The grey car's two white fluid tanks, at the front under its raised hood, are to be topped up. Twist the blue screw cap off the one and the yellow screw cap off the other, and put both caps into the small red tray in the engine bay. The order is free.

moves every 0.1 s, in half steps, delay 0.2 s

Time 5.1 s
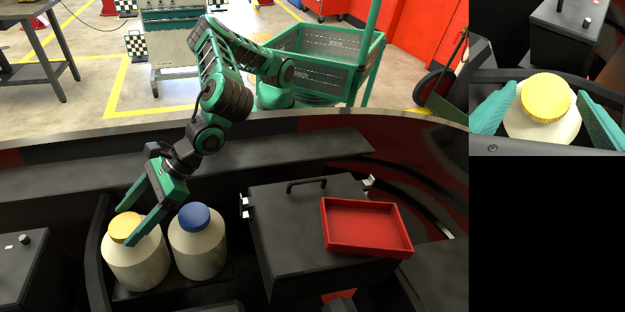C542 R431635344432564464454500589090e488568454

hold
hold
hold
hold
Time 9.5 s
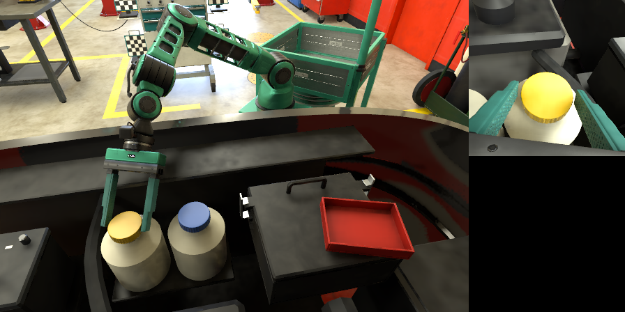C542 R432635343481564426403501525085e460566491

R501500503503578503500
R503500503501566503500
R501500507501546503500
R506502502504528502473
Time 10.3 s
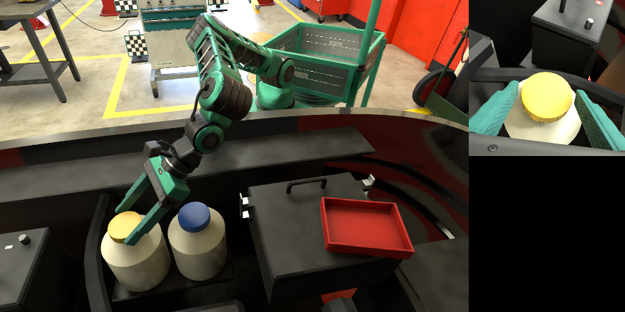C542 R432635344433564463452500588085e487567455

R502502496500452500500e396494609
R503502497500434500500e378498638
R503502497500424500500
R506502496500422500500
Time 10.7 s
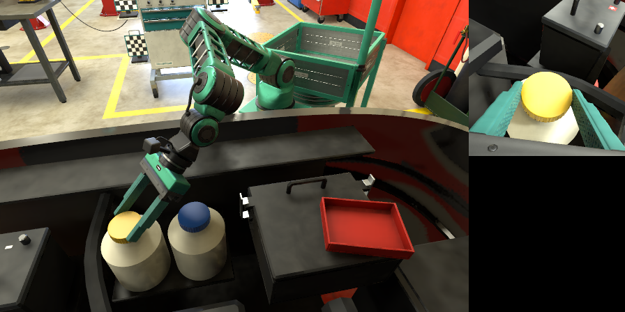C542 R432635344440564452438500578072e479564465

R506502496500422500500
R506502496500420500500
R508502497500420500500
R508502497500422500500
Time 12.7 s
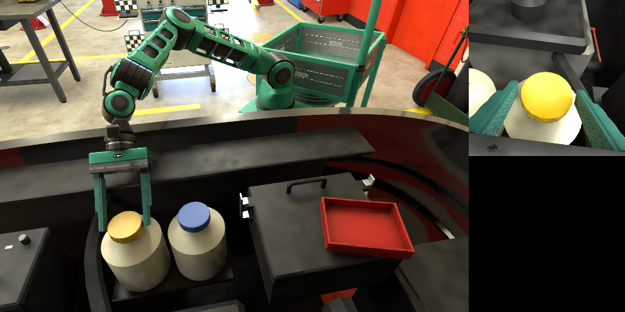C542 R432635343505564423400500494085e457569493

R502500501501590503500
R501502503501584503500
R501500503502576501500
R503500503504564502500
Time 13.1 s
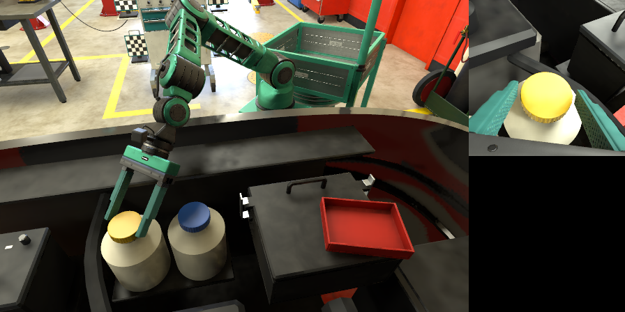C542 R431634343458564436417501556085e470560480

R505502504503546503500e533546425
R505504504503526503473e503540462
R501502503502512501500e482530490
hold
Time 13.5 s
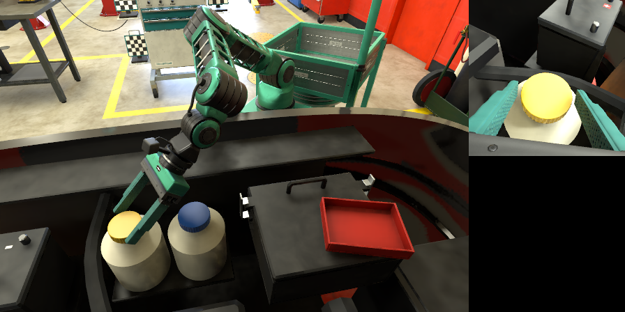C542 R432634344434564460448501586085e486565458

R503502499502490501500
R504500500500472500500
R503500499500448500500
R505502498500432500500
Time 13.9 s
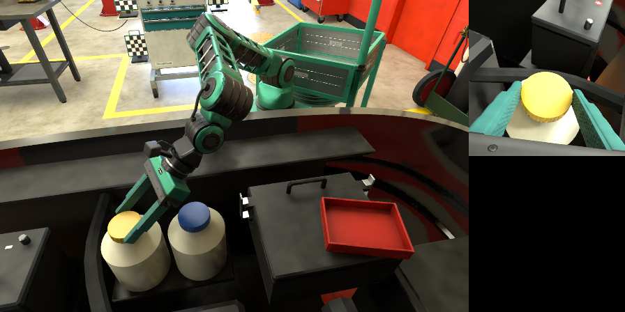C542 R431634344433564462451500587073e487566456

R505502498500424500500e382512644
R505502498500420500500e389534631
R507500499500420500500e404552605
R507500499500420500500
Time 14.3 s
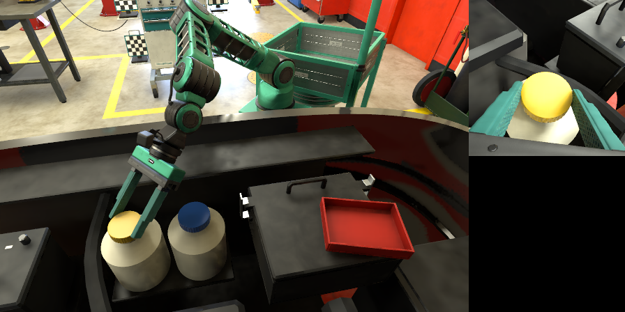C542 R432634344456564437418500557073e470561479

R507498499500422500500
R507498499500422500500
R507496499500422500500
R507494499500432500500
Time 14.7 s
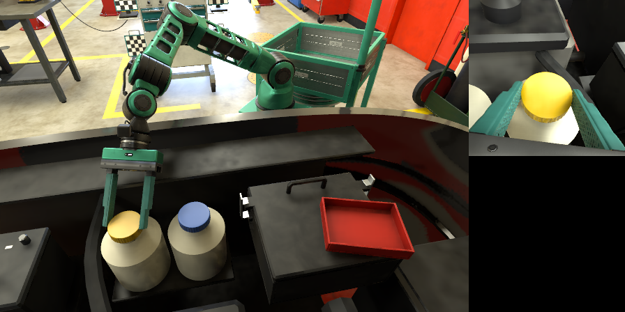C542 R432634343497564423400500504073e457568494

R508492501498434499500
R509494504499444497500
R511494505498460499500
R511496505499480502500
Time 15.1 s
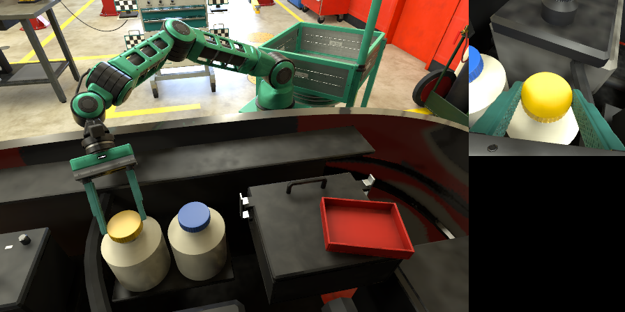C542 R433633343536564432412500453073e457578482

hold
hold
hold
R507500503
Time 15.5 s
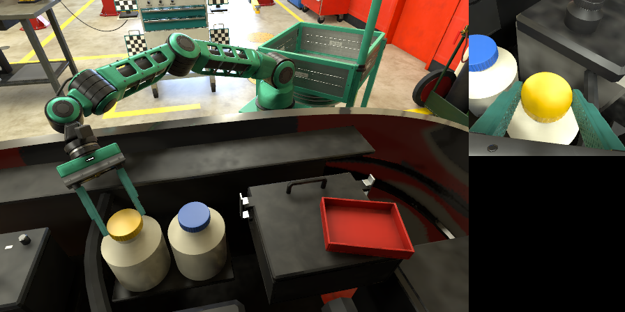C542 R433632344548564440422500438073e460584472

R507498503
R507480503
R509458504
R525432502500498500500
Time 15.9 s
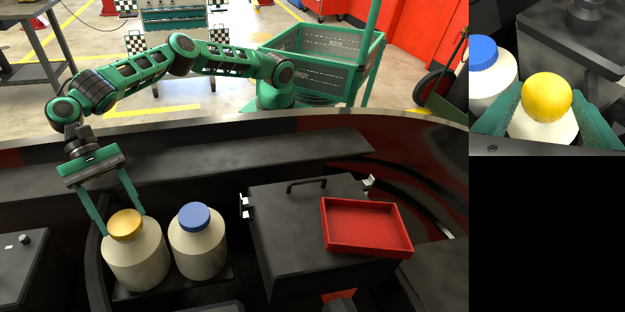C542 R433632344548564440422500438073e460584472

R547420502500494500500
R583432498498488499500
R612458497499482497500
R626484494501480498500
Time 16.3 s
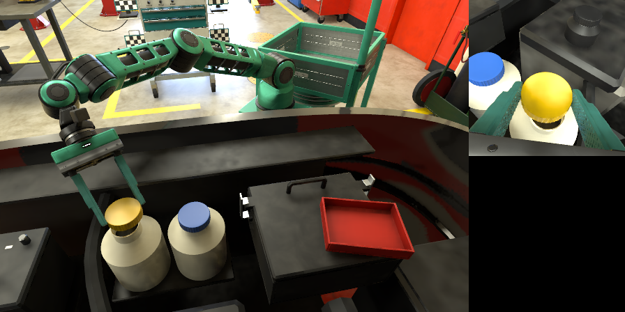C542 R437620343549565441423500436073e464579469

R630496494500478500500
R632500494498478499500
R632504494498478499500
R634506495501478498500
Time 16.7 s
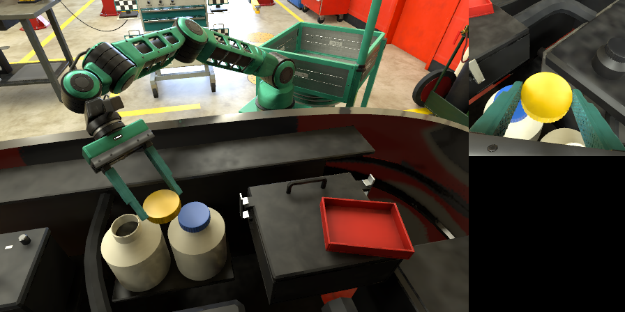C542 R461614342557565449433500426073e468572471

R630504495500478500500
R632504494500478500500
R630502494500478500500
R632504494500478500500
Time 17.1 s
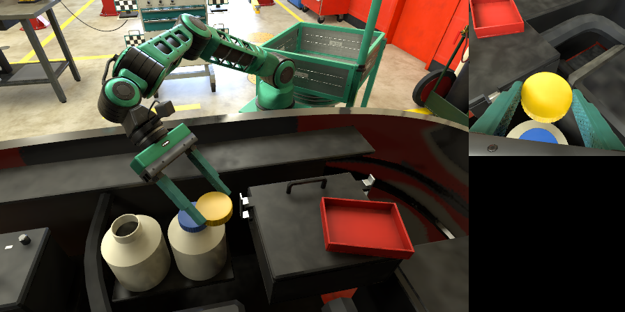C542 R488615341564564458445500416073e471570468

R632506496500478500500
R632504494501478498500
R633506493501478498500
R633506493500478500500
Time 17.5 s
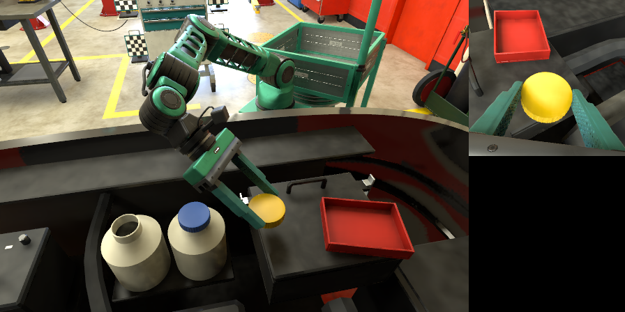C542 R515616339570564469459500409073e478569461

R628504495500480500500
R622504494500480500500
R611506494500482500500
R585506494500486500500
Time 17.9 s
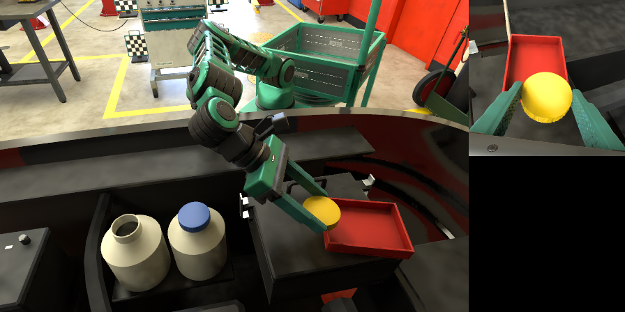C542 R542616338574564480474500403073e489570451

R562504496500490500500
R536504498
R513502499
hold
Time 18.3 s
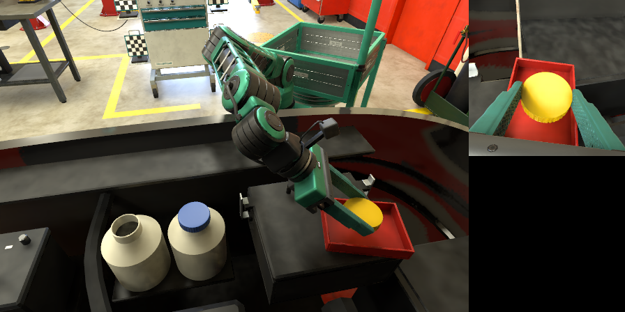C542 R561617337576564489485500401073e500572443

hold
hold
hold
hold
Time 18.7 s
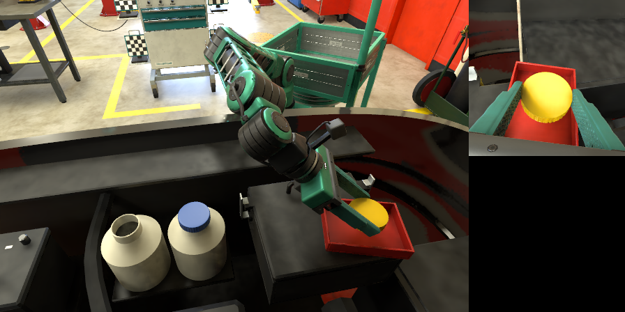C542 R562617337576564489486500401073e500572443

R500502500
hold
hold
hold
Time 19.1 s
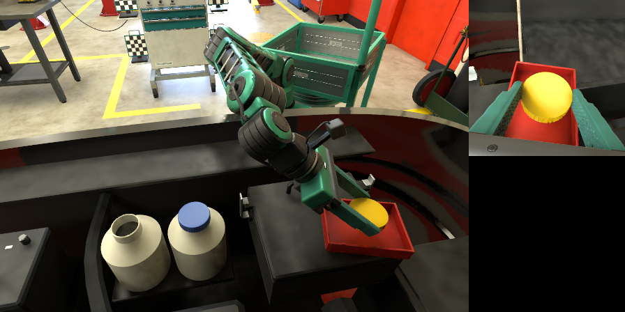C542 R562617337576564489485500401073e500572443

R518506499500498500500
R531512498
R542516498
R539518499
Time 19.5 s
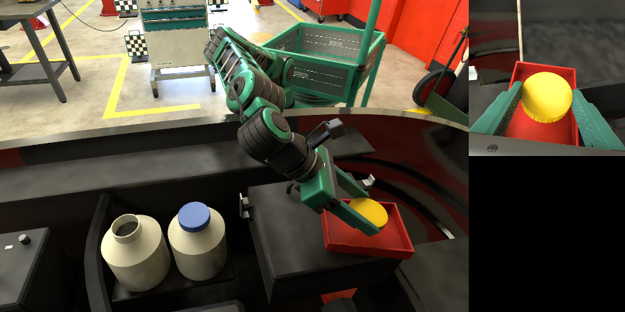C542 R563617337576564489486500401073e500572443

R535528499500498500500
R527534498
R519538497
R512534498
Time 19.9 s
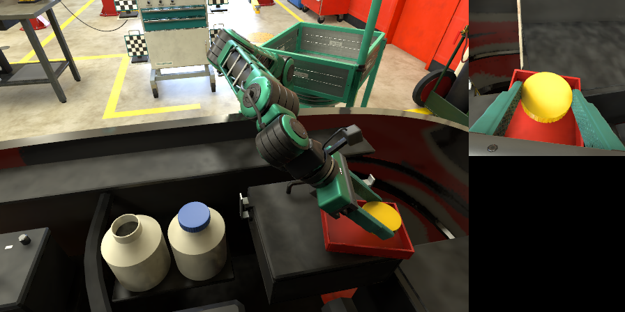C542 R570621337576564490487500401073e502573441

R509528499
R509516499
R509508499
hold
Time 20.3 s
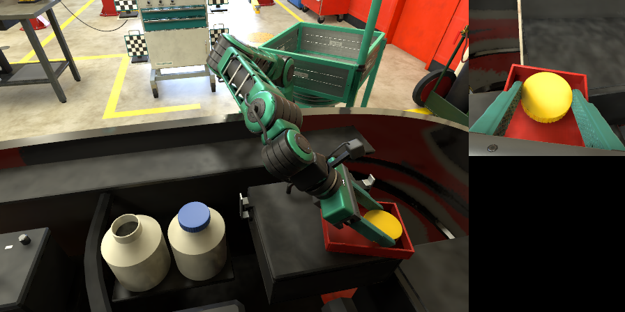C542 R573627337577564490487500401073e501576440

hold
R503504499500500500500
R503504499500500500510
R503504499500500500506
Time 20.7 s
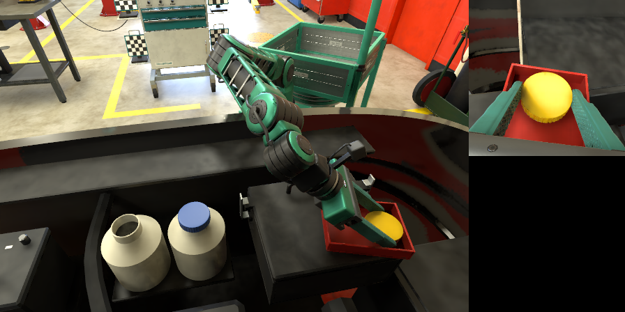C542 R573628337576564490487500401073e502576440

hold
hold
hold
hold
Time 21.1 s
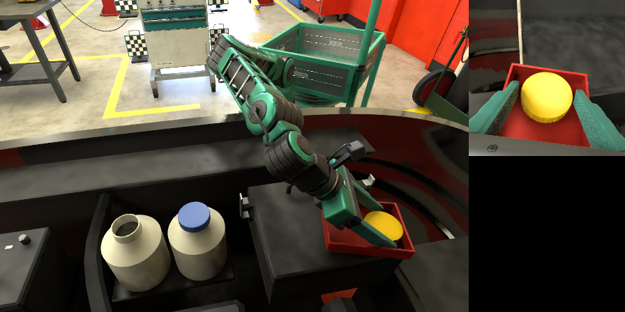C542 R573628337576564490487500401079e501576440

R503498499
R503480499
R500460500500502500500
R480448502500514500500
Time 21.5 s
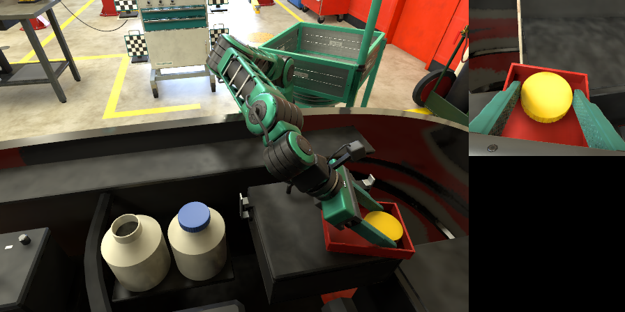C542 R573628336576564490487500401079e501576440

R453448504501530503521
R429462509501544503500
R418476514501552503500
R410488513501556503500
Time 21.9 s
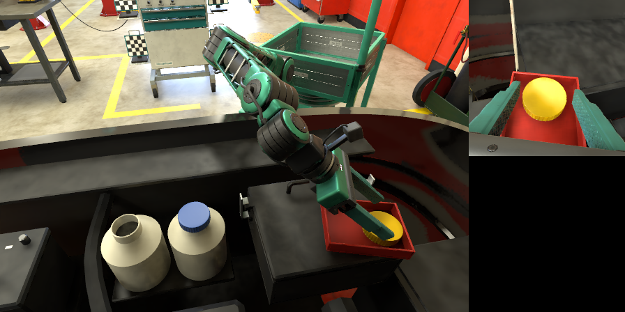C542 R568618337575564482477500403079e497570446

R412492513501556503500
R410494513502556501500
R408498514502556501500
R410500513501554503500
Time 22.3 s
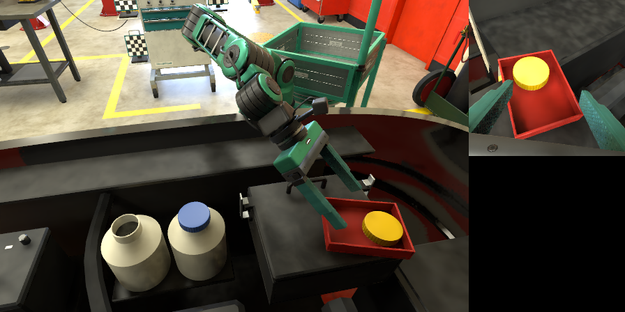C542 R550614340561565455441500419100e482561465

R410500513501554503500
R408502514502556501500
R410502513504556502500
R408502512504556502500
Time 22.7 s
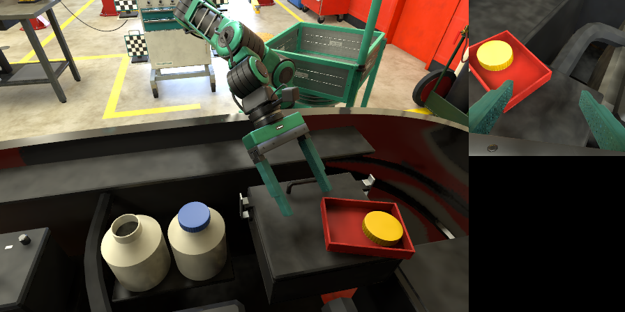C542 R530613343538566435414500449100e476554480

R410502513504556502500
R408506514504556502500
R410504514504558502500
R408504514504558502500
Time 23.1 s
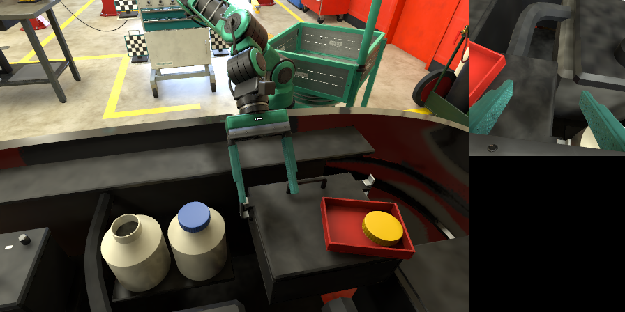C542 R510613346511567427401501487100e479546488

R410502514504558502500e501496503
R408504514504558502500
R412510513504556502500
R426526512502548501500
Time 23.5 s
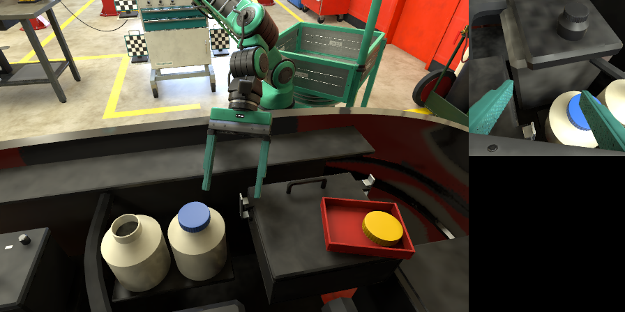C542 R490613349481568430404501527100e487541487

R436544512502540501500
R460552507502526501500
R488546502502512501500e457534495
R500530500e455528505
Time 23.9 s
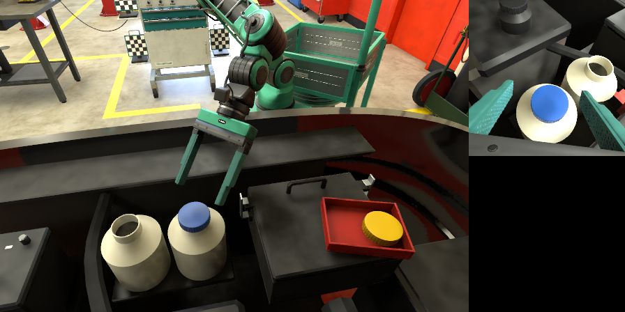C542 R473618352458569441419501559100e491542479

hold
hold
hold
R500516494502500501490
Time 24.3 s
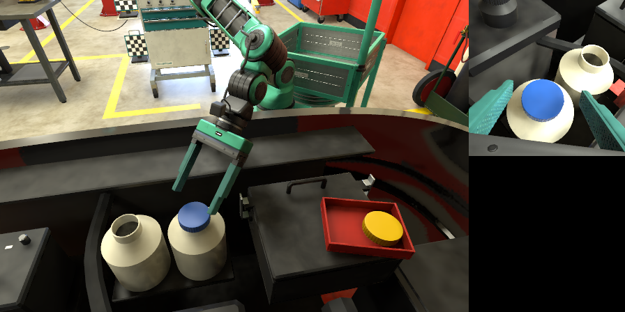C542 R471624353455569444422501563100e490546476

R498532488
R496542488e450538501
R498542490500502500500e445542501
R499538491e448538504
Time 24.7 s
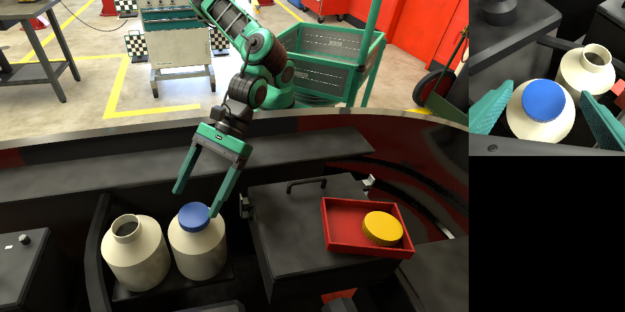C542 R470627352455570444422500563100e489547474

R501530492e453532509
R502518496e458524517
R503510499e461518521
R504506500
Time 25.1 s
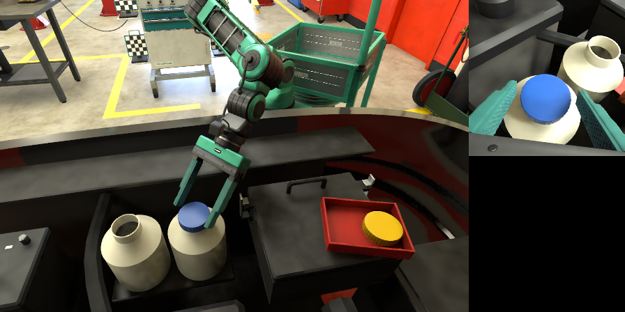C542 R469634350454570445423500564090e486553470

hold
hold
R503502499502500501468
hold
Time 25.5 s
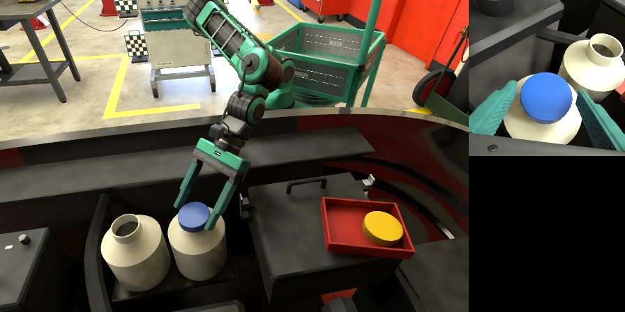C542 R469635350454569444423500563090e485554470

hold
hold
hold
hold
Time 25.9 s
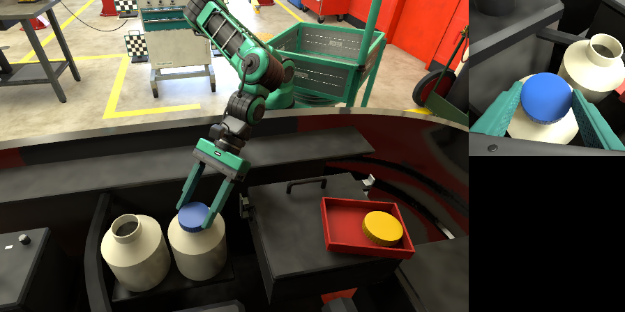C542 R469635350454570445423499563072e486554469

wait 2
R504502500500490500500
R504502500500480500500
R505502498500468500500
R505502498500458500500
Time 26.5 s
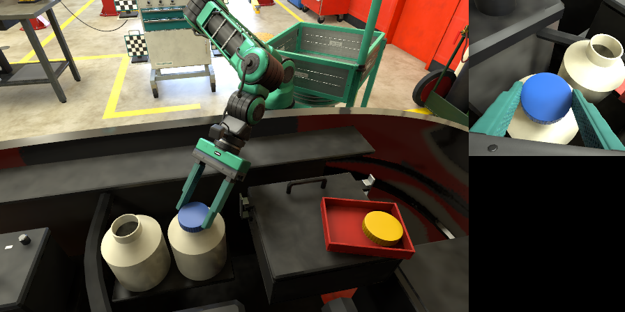C542 R469635350455570444422500563072e485553470

R505502498500452500500
R507502499500448500500
R507502499500440500500e399548597
R507502499501434498500
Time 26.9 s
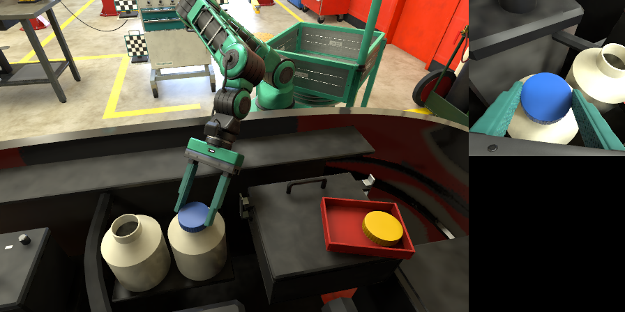C542 R470635349468570436410499544072e477553480

R507502499501430498500
R506502500500432500500
R506502500500432500500
R506502500501434498500
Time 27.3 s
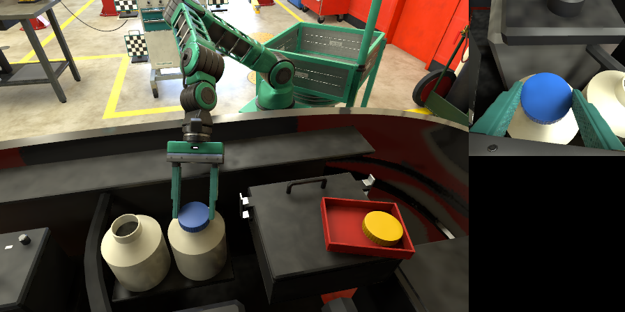C542 R470635349500570428400499500072e464559493

R506502500501434498500
R506502500501434498500
R504502500501436498500
R504504502501436498500
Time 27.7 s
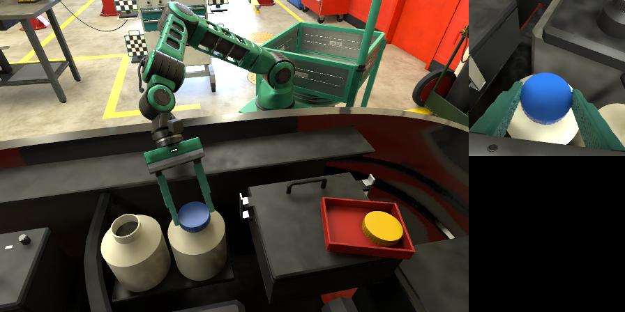C542 R471635349534570437412500452072e459567492

R504504502501446498500
R504502502501456498500
R502502501501476498500
R503502499501492498500
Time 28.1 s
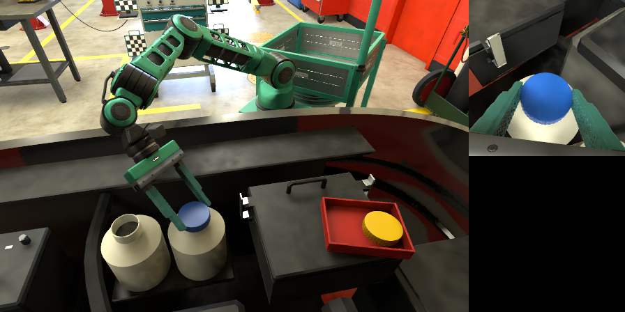C542 R472635350558570459443499418072e464573475

hold
hold
R503502503500500500500
hold
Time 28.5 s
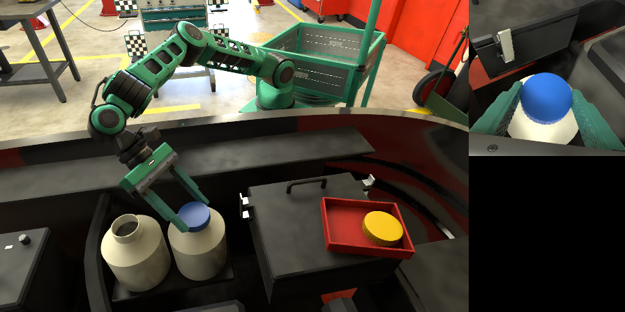C542 R472635350563570466452499412072e467575469

hold
hold
R503500503500500500500
hold
hold
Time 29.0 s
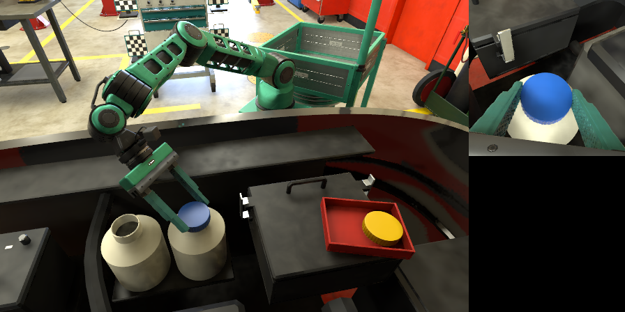C542 R472635350563570465453499412072e467575469

hold
R503500503500500500513
R504502502500498500500
R503502499503500499500
R502502496503518499500
R503502497501540498500
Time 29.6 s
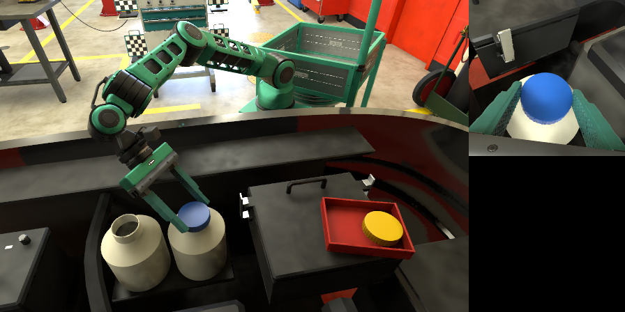C542 R472635350563570466453499412086e467575469

R500500500500564500500
R501500498499576502500e446482614
R500496500499584502500e468470604
R501496498499590502500
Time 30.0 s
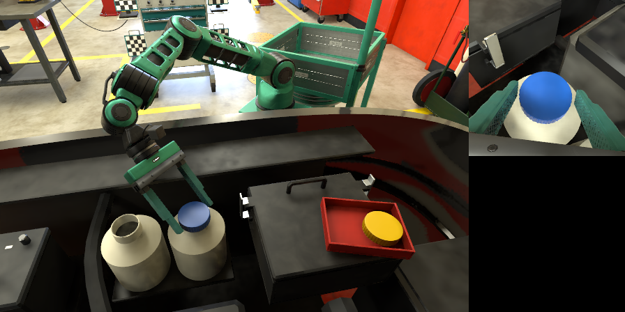C542 R471636349553570452432501427085e461572481

R501498498499594502500
R502500501499596502500
R500502500500596500500e536472470
R500502500499596502500e551482435
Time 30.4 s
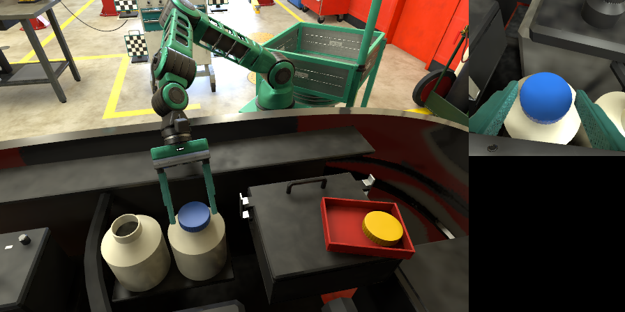C542 R471635349514570430402500481085e462561494

R500502500501584503500e557492420
R504498502501566503500e550500428
R499500502501546503500
R504502502501526503473
